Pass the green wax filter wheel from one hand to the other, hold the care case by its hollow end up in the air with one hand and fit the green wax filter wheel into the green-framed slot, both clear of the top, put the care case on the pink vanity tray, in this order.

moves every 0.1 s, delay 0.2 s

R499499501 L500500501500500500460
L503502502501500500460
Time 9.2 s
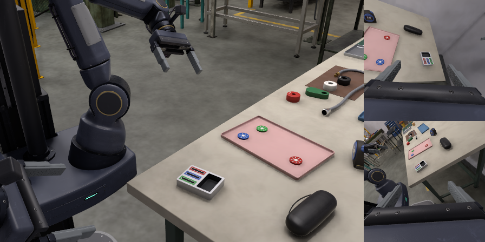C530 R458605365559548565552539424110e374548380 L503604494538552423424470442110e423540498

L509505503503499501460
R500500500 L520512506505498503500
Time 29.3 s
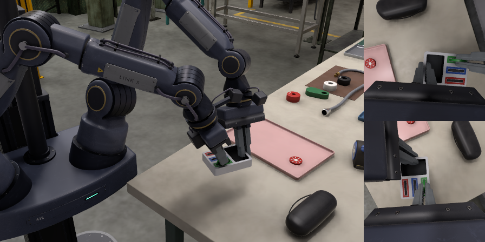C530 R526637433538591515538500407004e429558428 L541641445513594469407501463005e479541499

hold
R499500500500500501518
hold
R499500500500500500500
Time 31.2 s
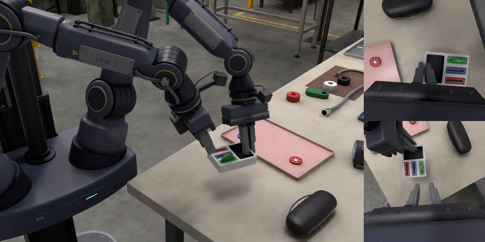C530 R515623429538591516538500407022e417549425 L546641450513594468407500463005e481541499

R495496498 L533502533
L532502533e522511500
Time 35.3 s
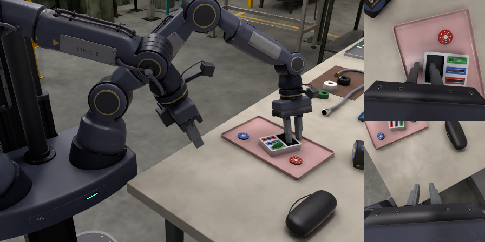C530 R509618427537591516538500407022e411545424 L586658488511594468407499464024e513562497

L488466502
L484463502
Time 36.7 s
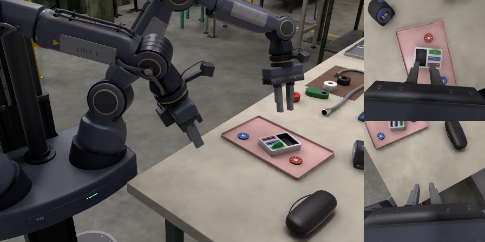C530 R509618427537591516538500407022e411545424 L577633490511594468407499464024e497550499

hold
hold
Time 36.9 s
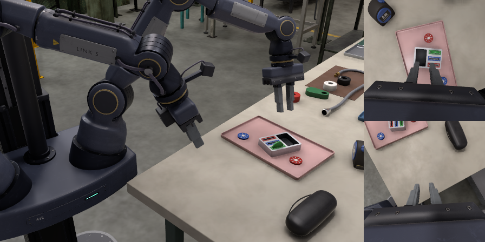C530 R509618427537591516538500407022e411545424 L577633490511594468407499464024e497550499

hold
hold
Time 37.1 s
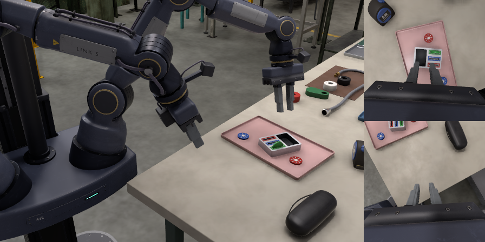C530 R509618427537591516538500407022e411545424 L577633490511594468407499464024e497550499

done
